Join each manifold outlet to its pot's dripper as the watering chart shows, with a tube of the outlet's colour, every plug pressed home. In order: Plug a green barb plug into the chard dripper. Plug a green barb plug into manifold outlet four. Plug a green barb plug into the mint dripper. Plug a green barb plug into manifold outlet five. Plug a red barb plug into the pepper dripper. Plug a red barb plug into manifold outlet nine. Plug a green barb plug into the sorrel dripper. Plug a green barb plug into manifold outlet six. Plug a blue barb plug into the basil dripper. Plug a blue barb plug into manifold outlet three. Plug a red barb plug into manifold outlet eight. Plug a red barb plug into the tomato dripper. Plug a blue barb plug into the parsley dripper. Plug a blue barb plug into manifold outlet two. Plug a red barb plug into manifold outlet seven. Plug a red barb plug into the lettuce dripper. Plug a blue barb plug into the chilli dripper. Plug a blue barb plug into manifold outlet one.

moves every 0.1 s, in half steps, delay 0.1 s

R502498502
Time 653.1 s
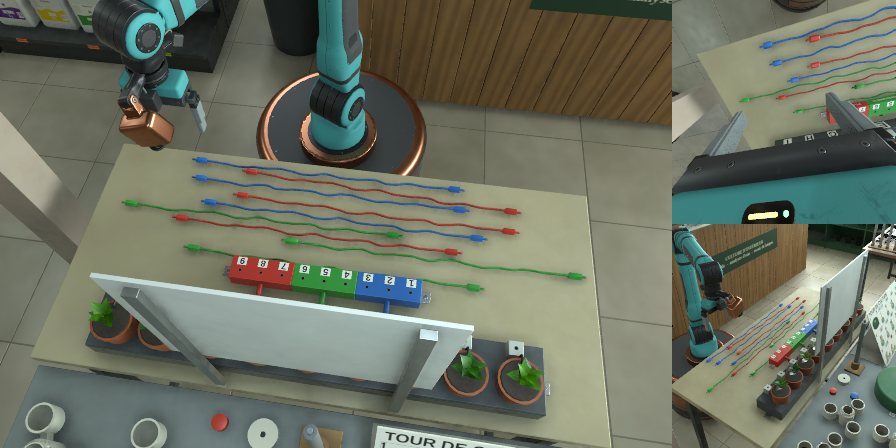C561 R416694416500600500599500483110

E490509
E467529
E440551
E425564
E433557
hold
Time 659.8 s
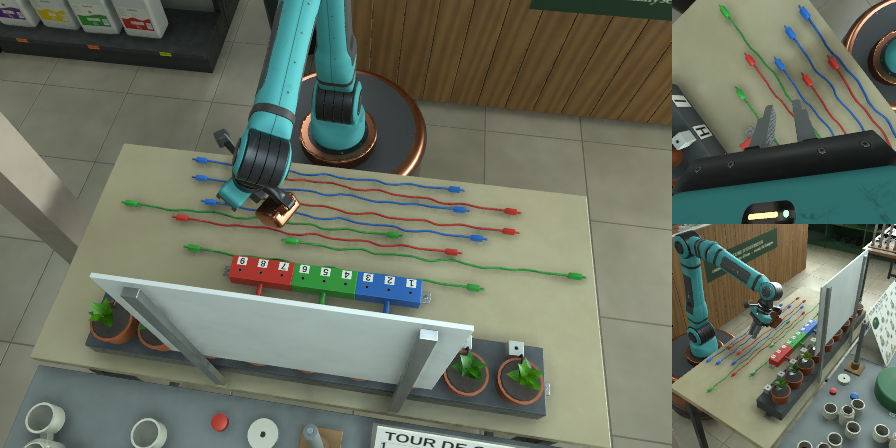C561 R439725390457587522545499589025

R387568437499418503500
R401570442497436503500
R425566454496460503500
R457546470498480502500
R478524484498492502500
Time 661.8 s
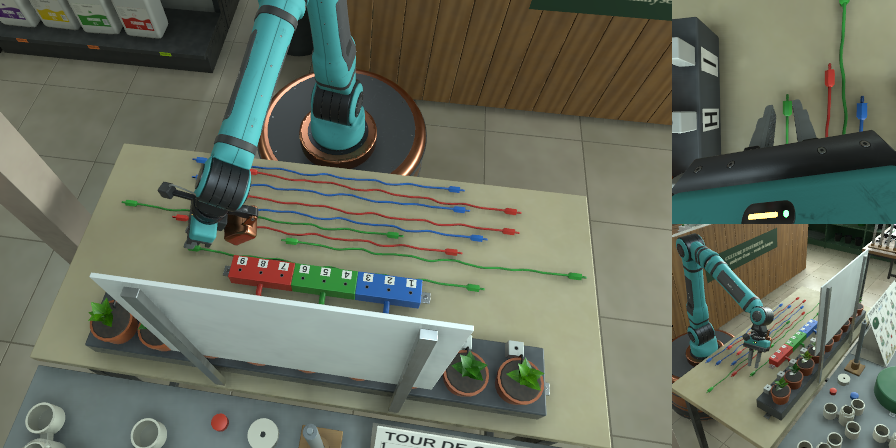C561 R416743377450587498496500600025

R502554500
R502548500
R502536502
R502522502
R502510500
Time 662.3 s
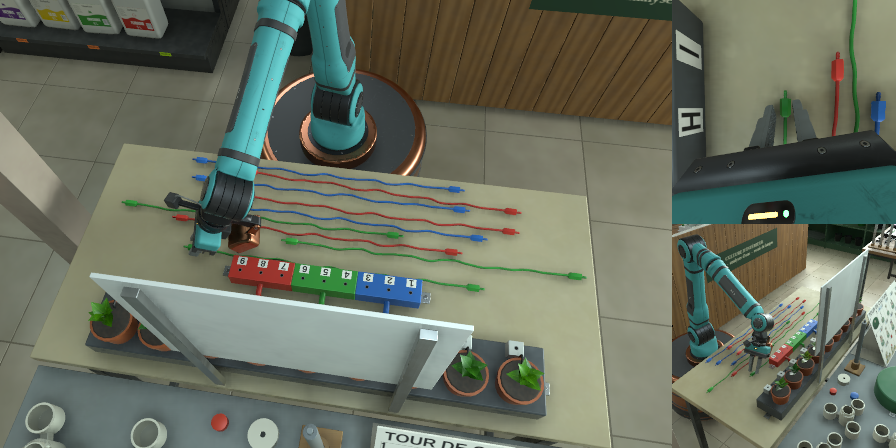C561 R416753377450587498496500600025

R502502500500500500475
hold
hold
hold
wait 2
R500462502500506496500
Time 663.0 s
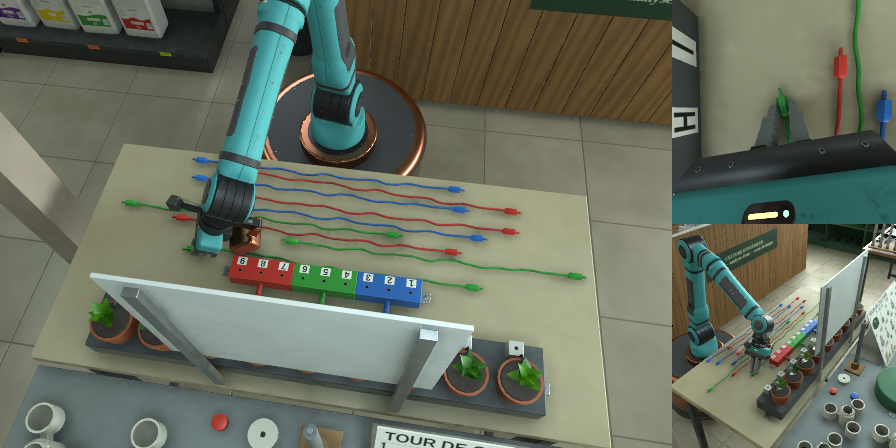C561 R416754377450587498496500600014

R502426498500512488500
R507396484497528470500
R514396470495544452500
R521408453490556442500
R525422445488560437500
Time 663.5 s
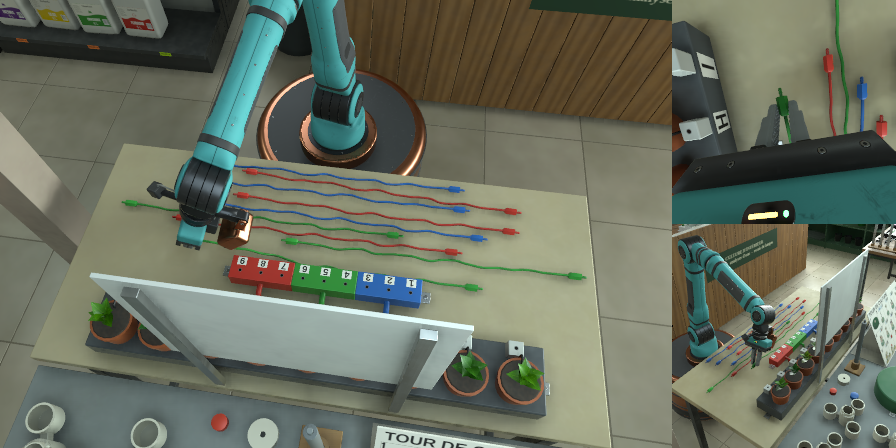C561 R418736372473596504519501598014

R525434442480560439500
R525442443474560441500
R524450445467560444500
R525456447463562445500
R523460450458562448500
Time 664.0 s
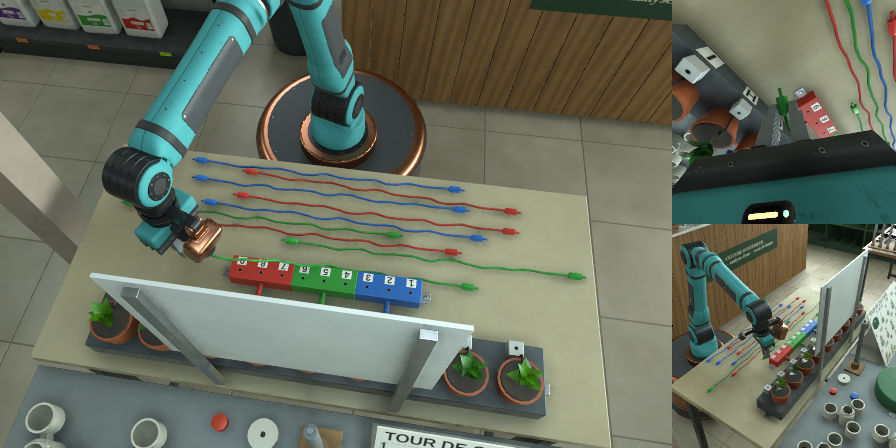C561 R423724360515598488561501579014

R522462450453562452500
R526464451449560460500
R529468453444562463500
R534476451441562469500
R539486449438562474500
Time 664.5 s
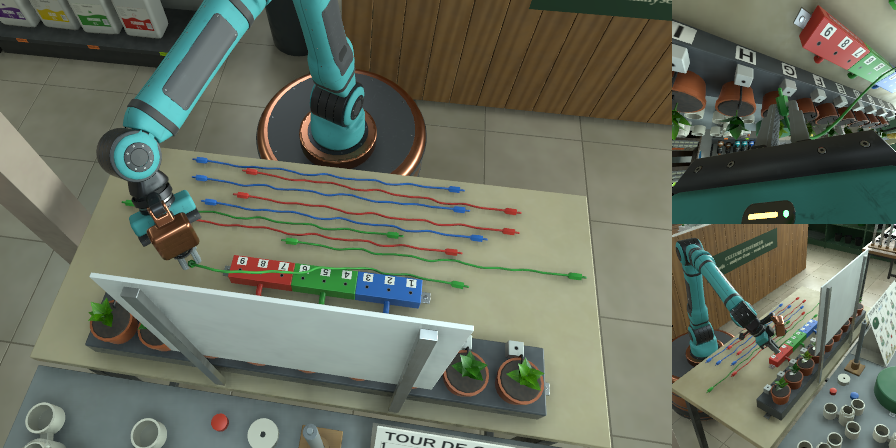C561 R429717348528577443590500544014

R541504449443556481500
R540524451449550487500
R535544458465536492500
R530554465480522498500
R520546477492510499500
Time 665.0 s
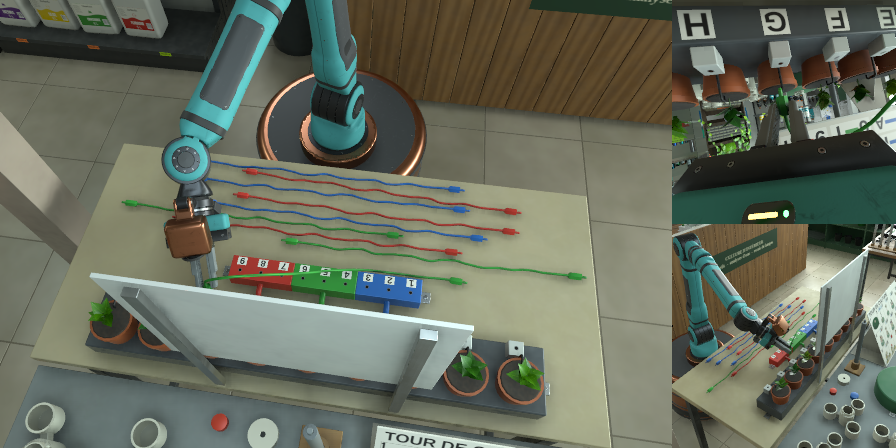C561 R437722338511551415599500512014

R512526487
hold
hold
R502498502
hold
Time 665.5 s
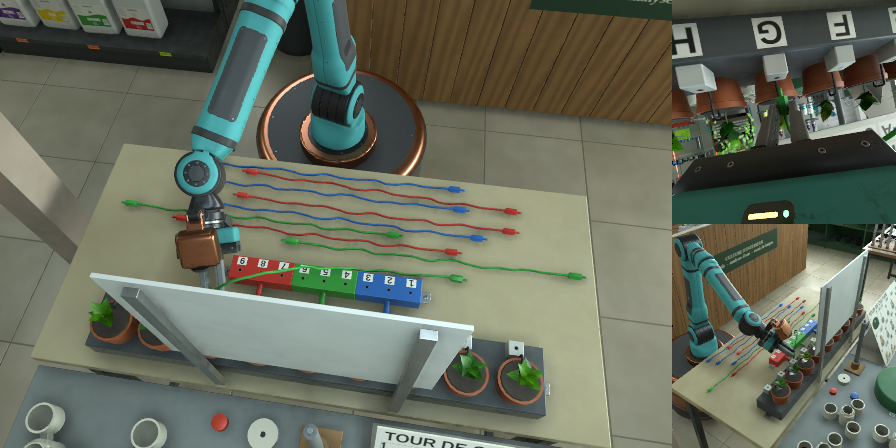C561 R438726336510550414599500511014

hold
hold
R502498502
R502502502
R502506504
R500510504
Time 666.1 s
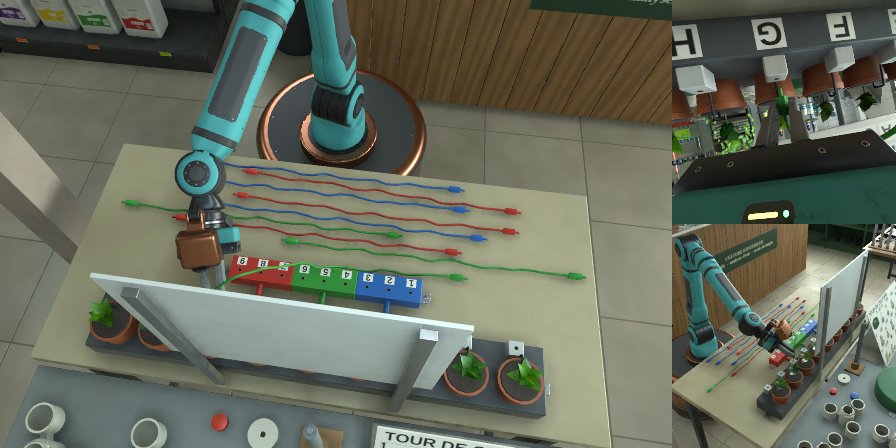C561 R438727336510550414599500511014

R500510504
R502510502
R502510502
R502510500
R502510502
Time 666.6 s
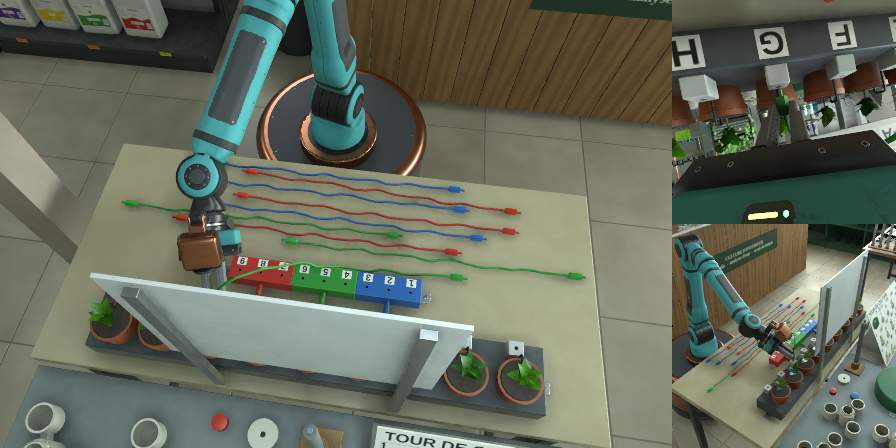C561 R438729336510550414599500511014

R502512502
R502514502
R502516502
R502516502
R502518502
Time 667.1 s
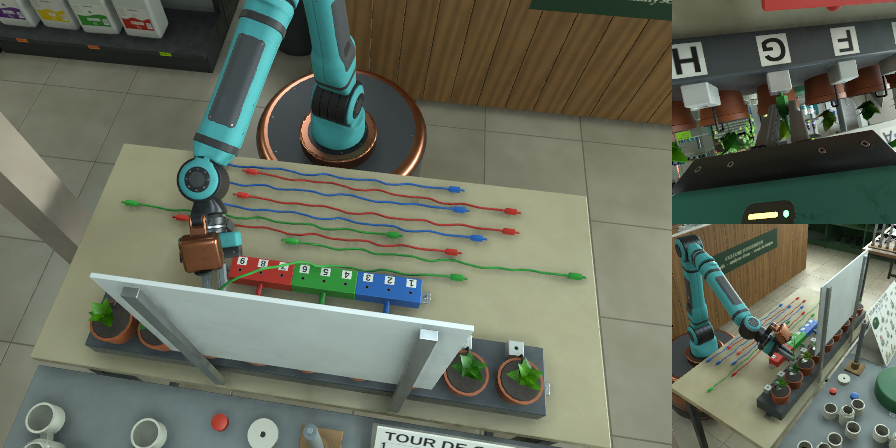C561 R438731336509549413599500511014

R502522502
R502524502
R502520500
R504518502504500500500
R504514502
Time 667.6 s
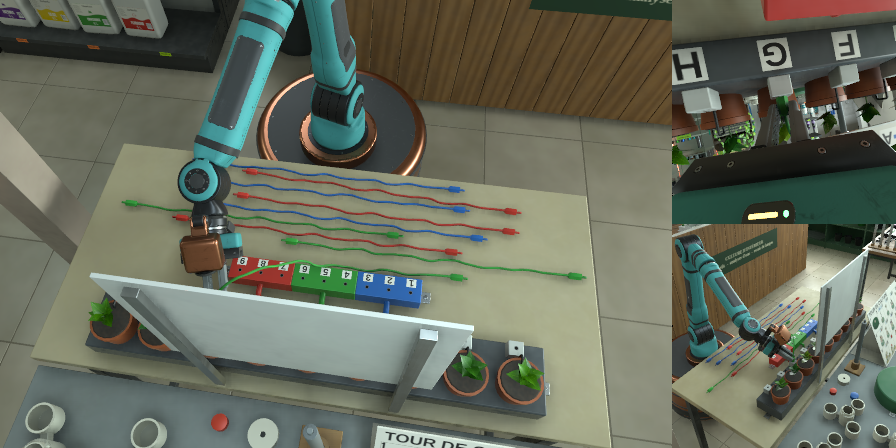C561 R438732336509548413599500511014

R504510502
R502504502
R502500502
hold
hold
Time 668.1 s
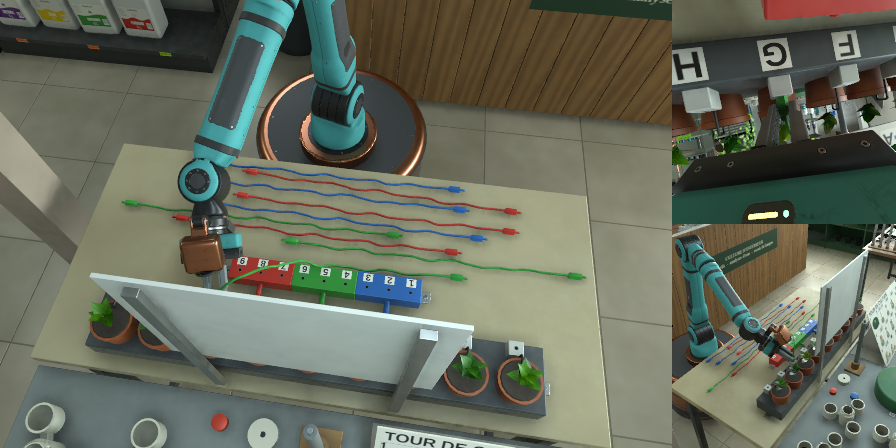C561 R438732336509549414599500511014

R502496502500500500500
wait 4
R502496502500500500510
hold
hold
hold
R500490516
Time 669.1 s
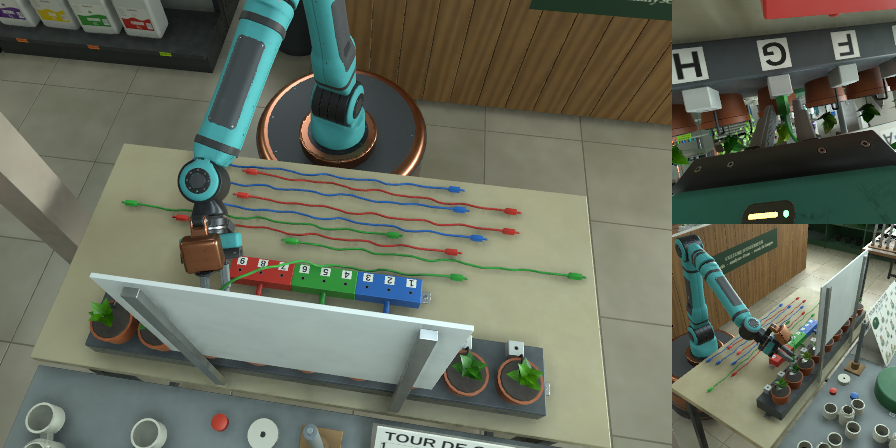C561 R438732336509549414599500511024

R499476544502500500500
R500454578504500500500
R501434607508500501500
R503424617514500501500
R506424615524500503500
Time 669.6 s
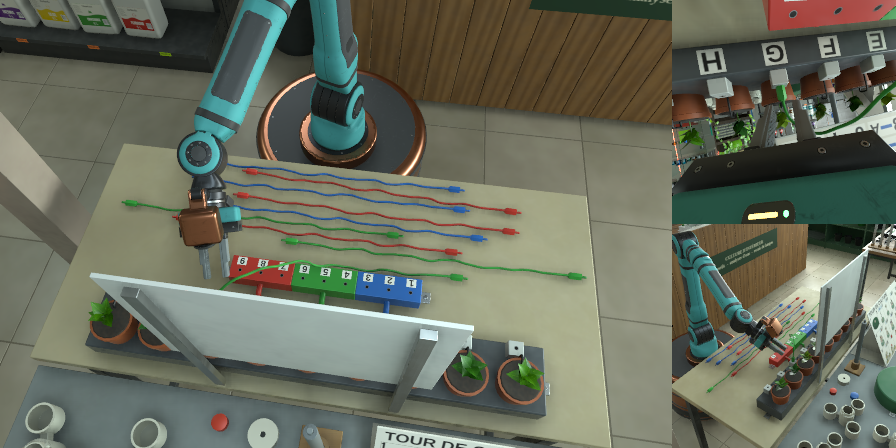C561 R438722353509553415599499511024

R506428611536500504500
R508428612546500505500
R524428609556500506500
R553432602564502507500
R584448576568506508500
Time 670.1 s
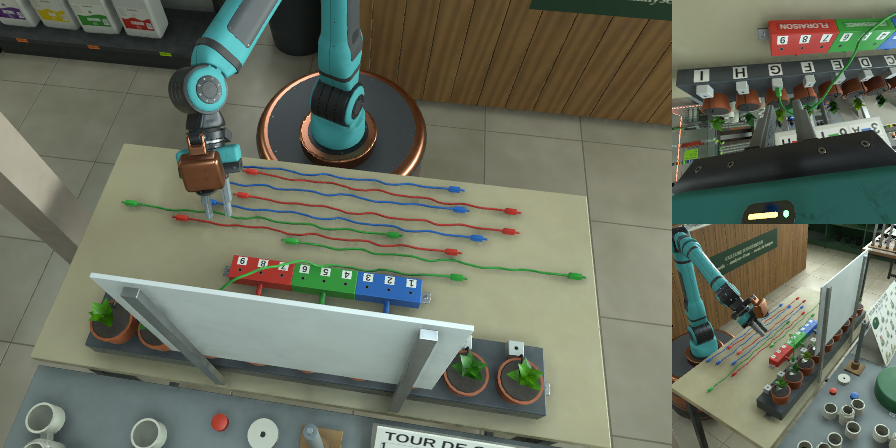C561 R442707376507578438599499511024

R607474534566516505500
R619500494566526503500
R629518465566536499500
R635524456568542496500
R637528456568548492500
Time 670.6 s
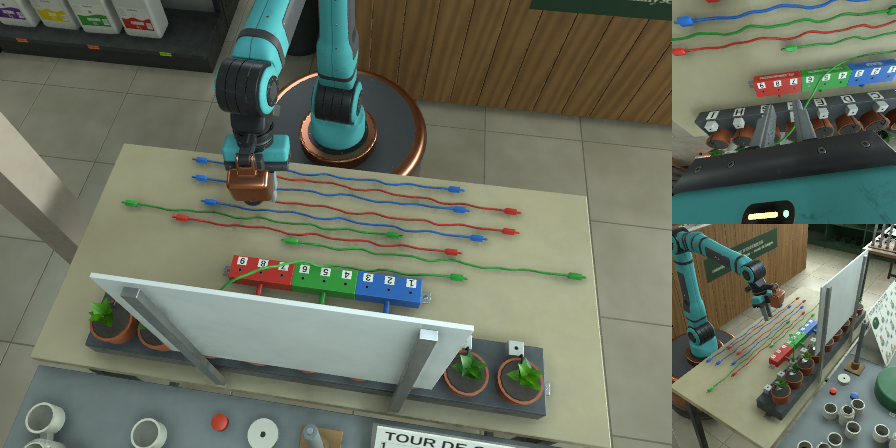C561 R467706377499598482600499490024

R639528458567552485500
R637530462564556481500
R639528461557560475500
R640530464553562470500
R645528465545566468500
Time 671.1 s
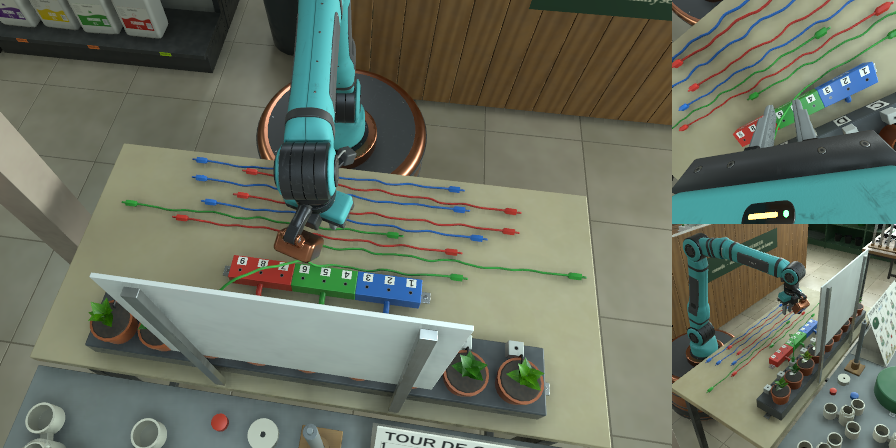C561 R497713368515596524586500449024

R653528468535570470500
R658526468522572476500
R664522469512572484500
R665520469505568491500
R667520468501564496500
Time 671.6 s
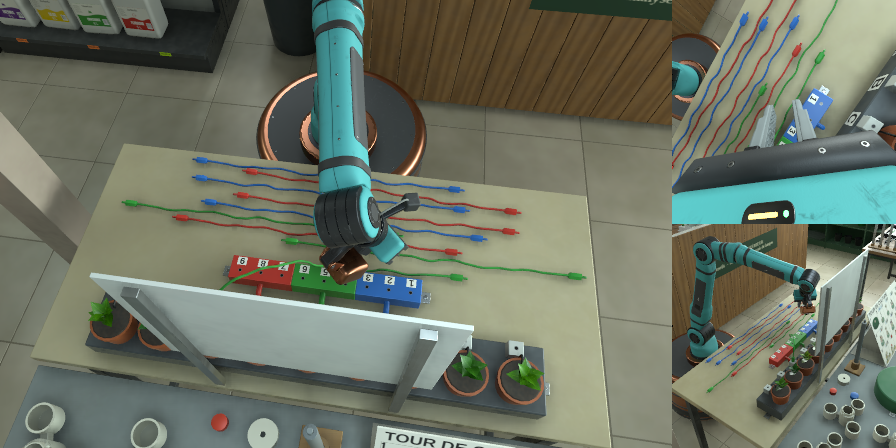C561 R531719361543587524549500413024

R663524467499558497500
R656534468499550497500
R639544471499540497500
R607552476499526498500
R571546484498516498500
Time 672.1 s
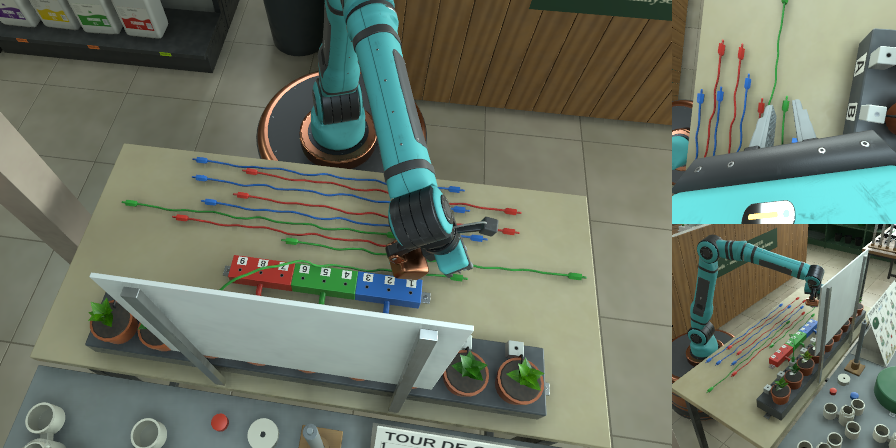C561 R562727354549587508516500401024

R538532492
R516514498
hold
R502498500
hold
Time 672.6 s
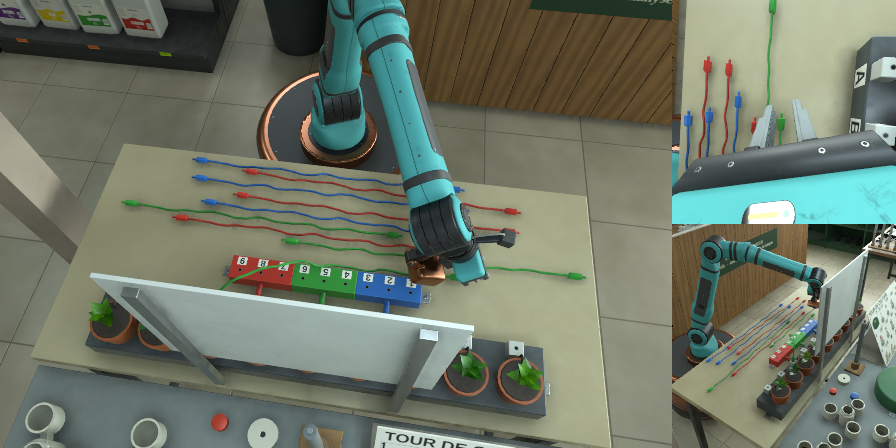C561 R567731353550587506513500401024

hold
R500498502
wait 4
R496496501
hold
R496496503
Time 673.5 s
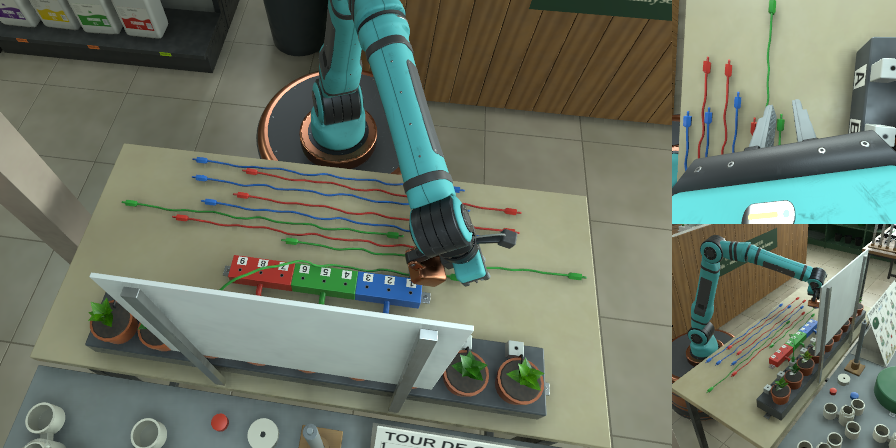C561 R567731353550587506513500401024

hold
hold
hold
R489514507500514500500
R480530512500528500500
R472542519500544500500
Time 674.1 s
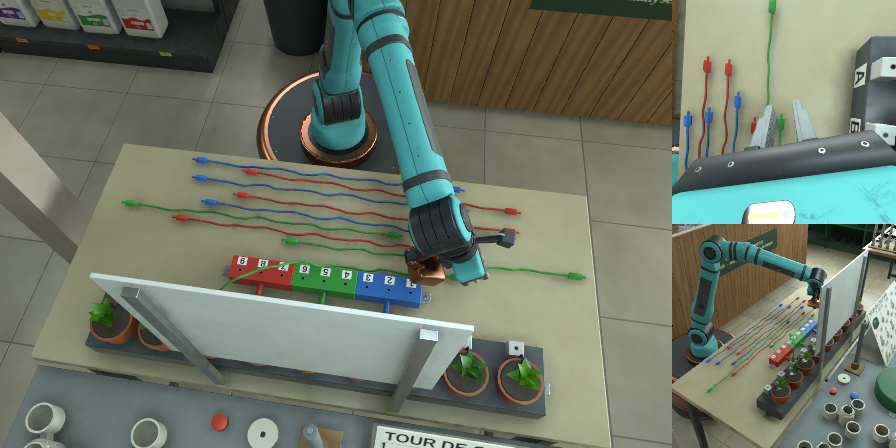C561 R566733353550587504509500400024

R471544520500550500500
R468556520500550500500
R470566519500542500500
R476570514500526500500
R485564508
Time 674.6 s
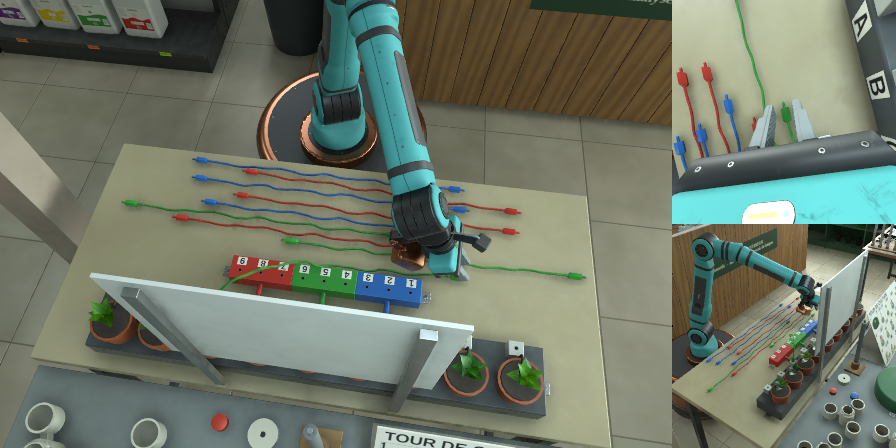C561 R560745357549586488475500403024

R495546504
R496528501
R499508502
R499500502498502501475
hold
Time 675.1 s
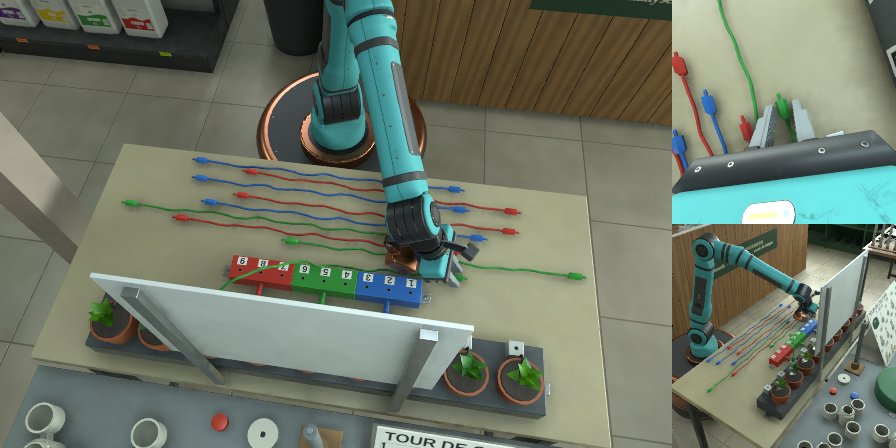C561 R559754358548586486472500404024

hold
hold
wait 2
R498462501502494506500
R494424500503488512500
R474394495506472529500
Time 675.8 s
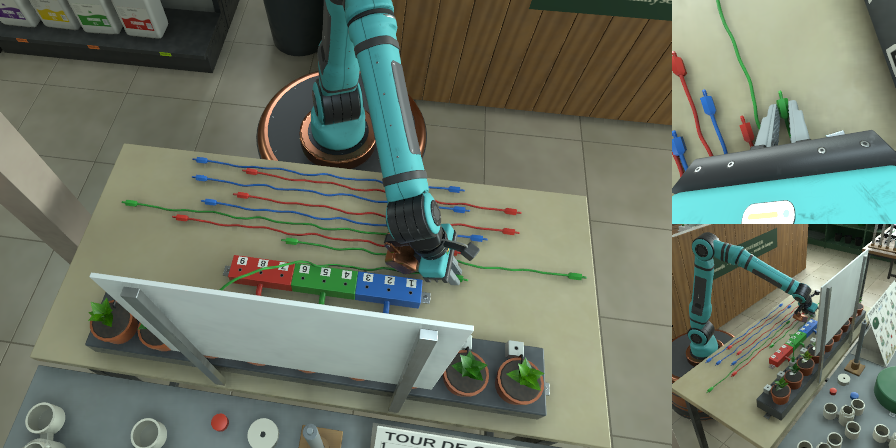C561 R559751357547587487473500404015

R447390489508458545500
R425410484505446560500
R414434482502442566500
R413456483496440568500
R416468484490440568500
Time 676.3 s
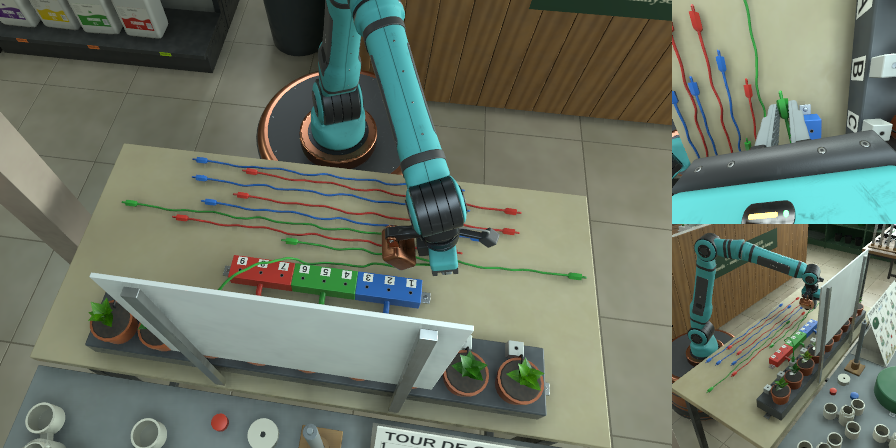C561 R546732355514599500507499400014

R419474486484440565500
R423476489478440563500
R423478490470440562500
R425478492465440559500
R423482496459438555500
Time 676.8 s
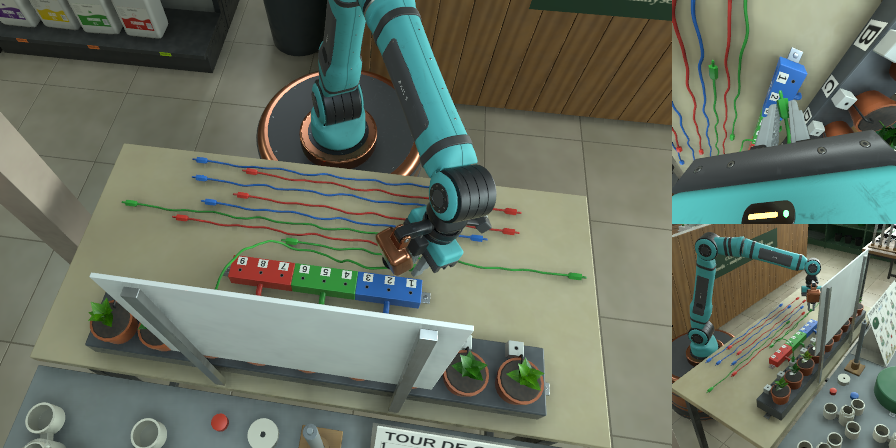C561 R529727351470593482551499414014

R420486498456440553500
R413498500450440547500
R412510502449442542500
R416528505452446534500
R428546506461456524500
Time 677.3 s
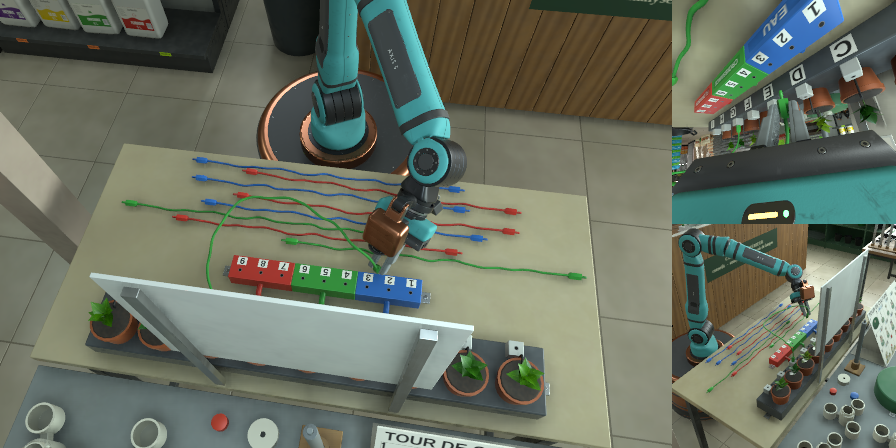C561 R511726350458565437583500444014

R442560505475470513500
R454564504488484507500
R470546503
R482526504
hold
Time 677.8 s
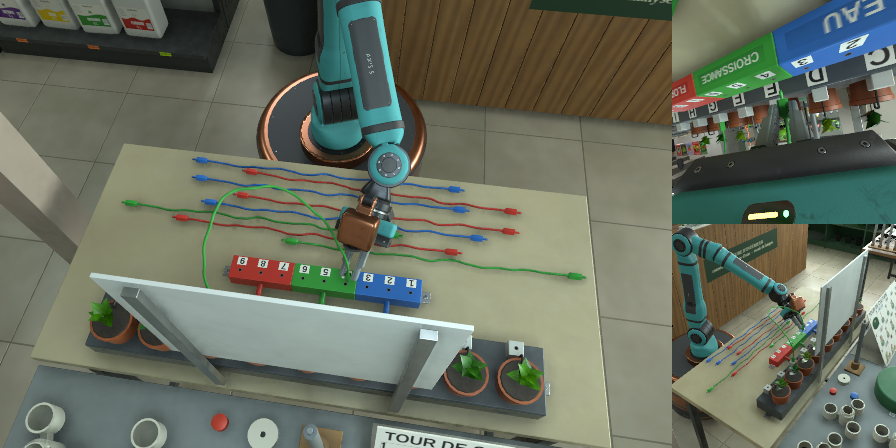C561 R500737350465551421591500459014

R497500503
hold
hold
hold
hold
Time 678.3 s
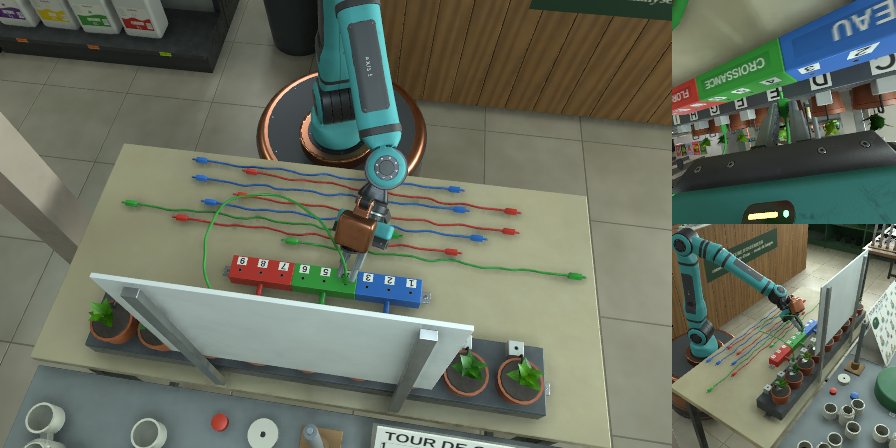C561 R500738351465551421591500459014

hold
R499500503
R500504504
R501510506
R500512504
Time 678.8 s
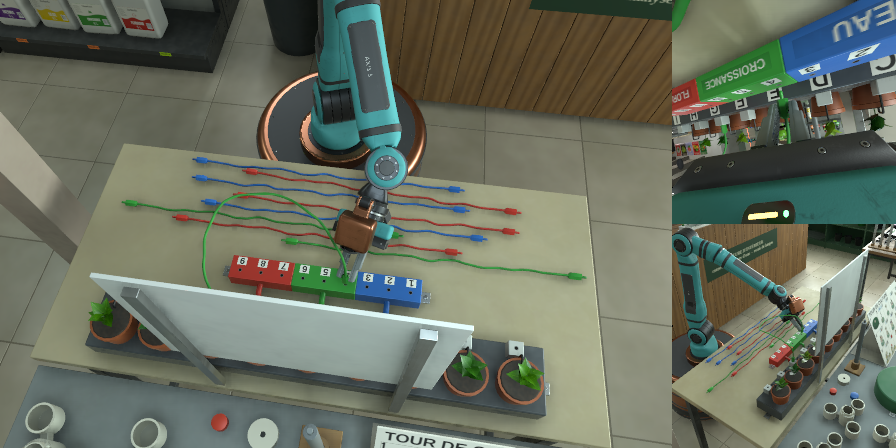C561 R500738351465551421591500459014

R499512503
R501510502
R501510502
R501512502
R501514502
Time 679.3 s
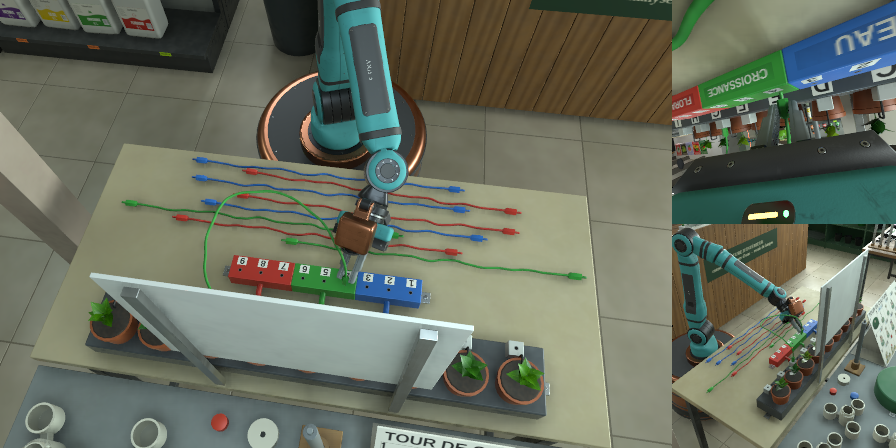C561 R500741351464550421591500459014

R501518502
R501518502
R501522502
R501524502
R501522502
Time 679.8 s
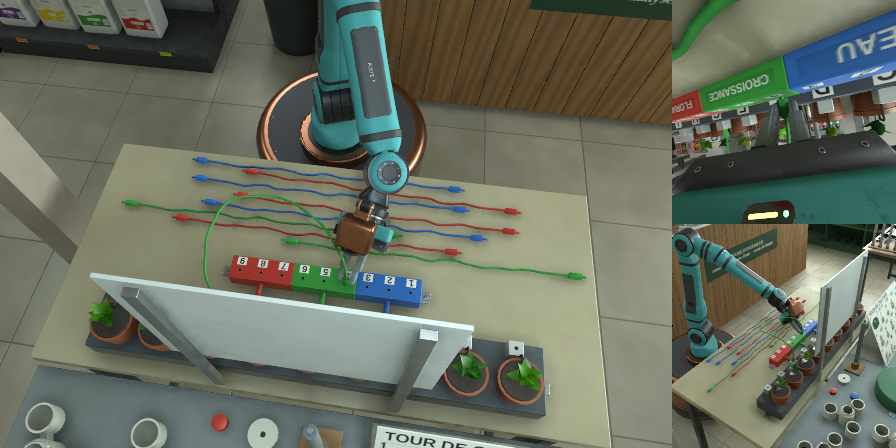C561 R500743351464549421591500459015

R501516502
R501512502
R501508502
R501502502
R501498502
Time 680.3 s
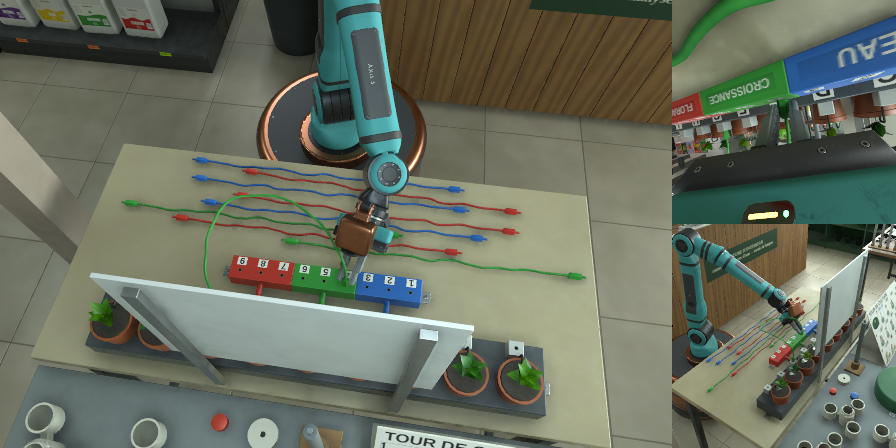C561 R500743351464549421591500459014

hold
hold
R501498502499500498510
hold
hold
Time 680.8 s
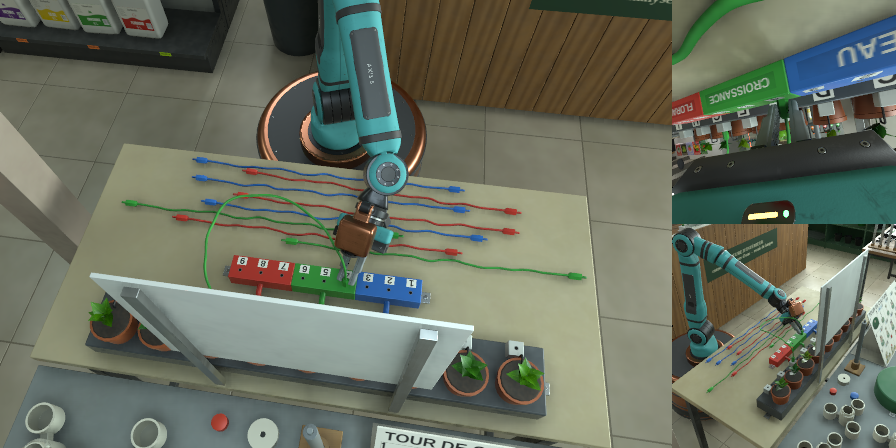C561 R500743351465550421591500459024

hold
R499498503
R506484524
R518464551
R528434582502502499500
R532412602507506497500
